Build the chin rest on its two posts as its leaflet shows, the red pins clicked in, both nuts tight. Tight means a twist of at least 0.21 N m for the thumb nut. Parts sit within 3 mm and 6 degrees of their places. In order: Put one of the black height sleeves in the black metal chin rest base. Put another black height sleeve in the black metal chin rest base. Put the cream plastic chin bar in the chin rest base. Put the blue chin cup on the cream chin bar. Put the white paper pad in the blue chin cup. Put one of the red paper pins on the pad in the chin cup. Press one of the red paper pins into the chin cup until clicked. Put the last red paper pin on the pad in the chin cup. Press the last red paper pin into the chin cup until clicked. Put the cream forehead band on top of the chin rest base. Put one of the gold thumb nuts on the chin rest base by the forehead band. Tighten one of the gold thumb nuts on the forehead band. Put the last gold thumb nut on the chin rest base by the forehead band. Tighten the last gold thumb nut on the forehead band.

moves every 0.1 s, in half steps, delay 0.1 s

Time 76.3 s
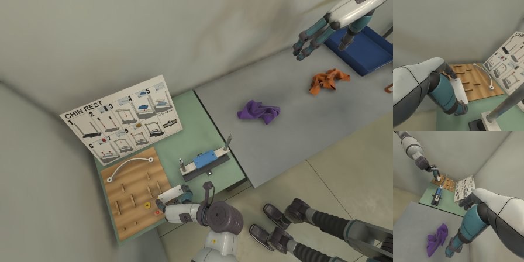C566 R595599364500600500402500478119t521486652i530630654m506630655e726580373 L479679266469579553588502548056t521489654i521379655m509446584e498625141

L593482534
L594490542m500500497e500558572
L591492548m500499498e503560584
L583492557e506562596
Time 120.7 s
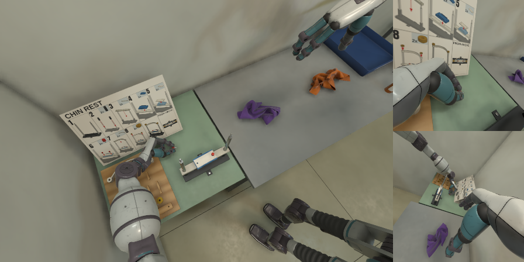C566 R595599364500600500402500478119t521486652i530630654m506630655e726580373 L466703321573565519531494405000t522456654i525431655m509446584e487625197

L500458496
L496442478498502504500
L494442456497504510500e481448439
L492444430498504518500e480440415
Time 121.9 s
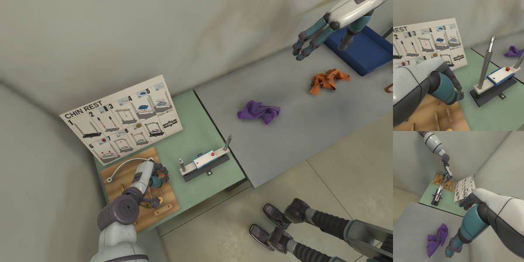C566 R595598364500600500402500478119t521486652i530630654m506630655e726580373 L467678280536593509528498404000t522455654i525431655m509445581e486591146

L545486446489498533500
L546482450489498535500
L548486450489498535500
L549488460489498535500
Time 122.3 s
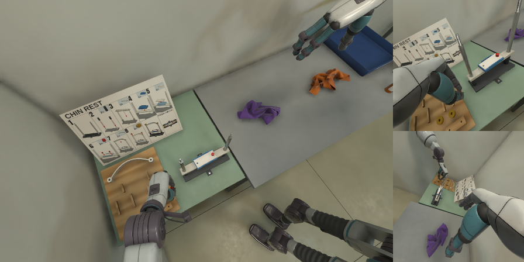C566 R595599364500600500402500478119t521486652i530630654m506630655e726580373 L476675268510599502531498405000t522455654i525431656m509445579e491586133

L550488474489500535500
L554492493489500537500
L555496509491500537500
L558498525493500537500
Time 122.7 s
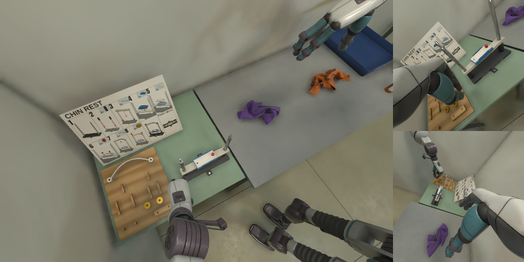C566 R595599364500600500402500478119t521486652i530630654m506630655e726580373 L486673264483598495532500405000t522455654i525431656m509445579e492588133

L561500537493500537500e467530577
L564500543493502537500e462536596
L562500545493502539500e463544610
L561504549493502539500e467552627
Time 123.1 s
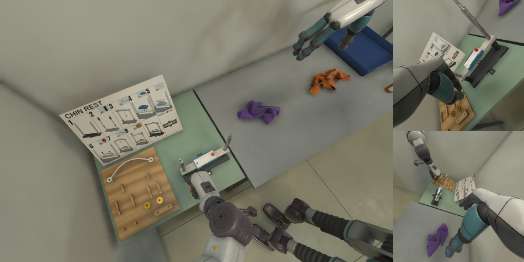C566 R595599364500600500402500478119t521486652i530630654m506630655e726580373 L498672271458590491531505405000t522455654i525431656m509445579e485595151

L553504558493500537500e472552639
L527506574494500527500e482542634
L498508587495500516500e488526615
L481512580e494514587
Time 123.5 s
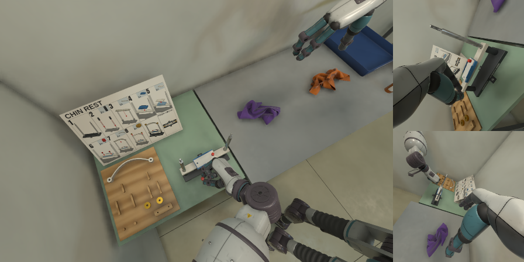C566 R595599364500600500402500478119t521486652i530630654m506630655e726580373 L505672285439578489529509405000t522455654i525431656m509445579e480604177

L480512564t503493498i501506498
L484514544i501507498
L490516525t502492497
L495510510
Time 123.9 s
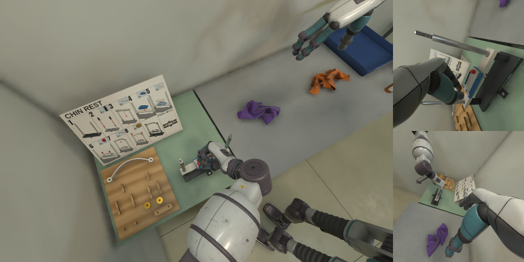C566 R594599364500600500402500478119t521486652i530630654m506630655e726580373 L501674297438577488529508405000t523455654i525430656m509445579e480606186

Lt501495498i501506498
Lt500497499i501505498m500500502
Lm500501504
Li500504499m500501504
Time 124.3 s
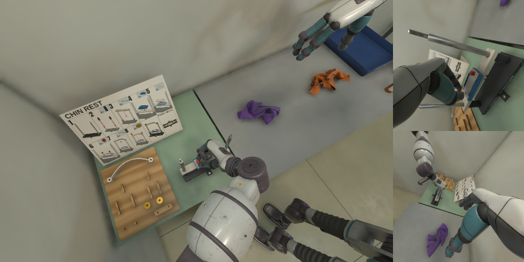C566 R595599364500600500402500478119t521486652i530630654m506630655e726580373 L500675298437577488529509405000t523455653i525430655m509445580e480606186

Lm500500504
hold
hold
L498502500498500502500
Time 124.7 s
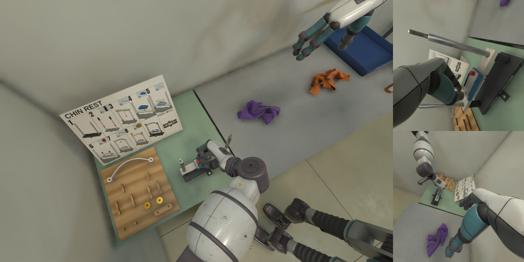C566 R595599364500600500402500478119t521486652i530630654m506630655e726580373 L500675298437577488529509405000t523455653i524430656m509445585e480606186

L498504500498498504500
L498506500
L500506500
L500506500
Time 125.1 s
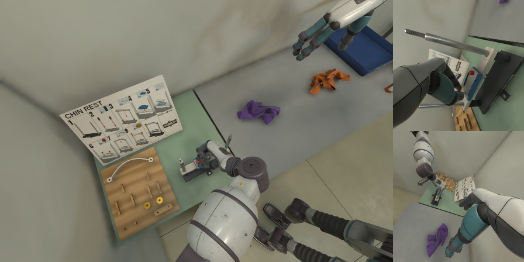C566 R595599364500600500402500478119t521486652i530630654m506630655e726580373 L500676298436576487530509405000t523455653i524430656m509445585e480607187

L500506500
L500506500
L500506500
L500506500t498498500i500503499
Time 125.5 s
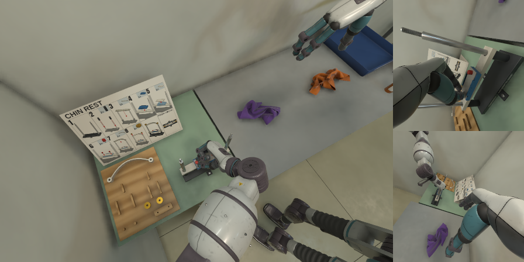C566 R595599364500600500402500478119t521486652i530630654m506630655e726580373 L500677298436576487530509405000t523453652i525433655m509445585e481607187

L500506500t498498500i500503499
Lt498500501i500502501m500501508
Lt499497501
Lt499496500
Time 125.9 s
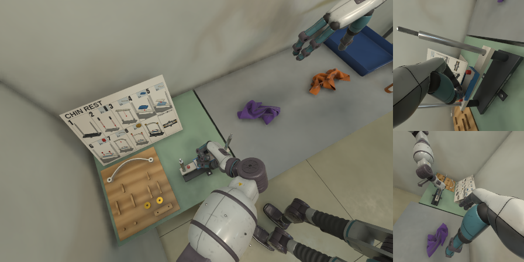C566 R595599364500600500402500478119t521486652i530630654m506630655e726580373 L500678298436576487530509405000t522452653i525434655m509446589e481608187

Lt500497499i500503499
Lt500496499i501506499m500500497
Lt500496499m500500496
hold
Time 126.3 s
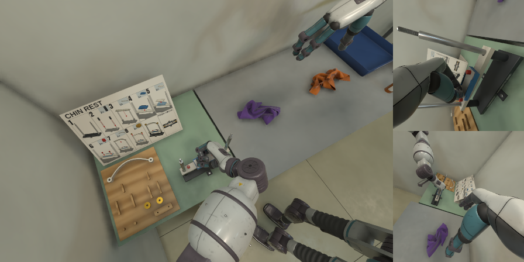C566 R595599364500600500402500478119t521486652i530630654m506630655e726580373 L500678298436576487530509405000t521451654i525434655m509446591e481608187

Lm500500497
L496496498500498500500t500499499i500501500m500500499
L488490497500494502500t500506500i499492501m500500502
L478494496502488504500t500513500i499491499m500500505
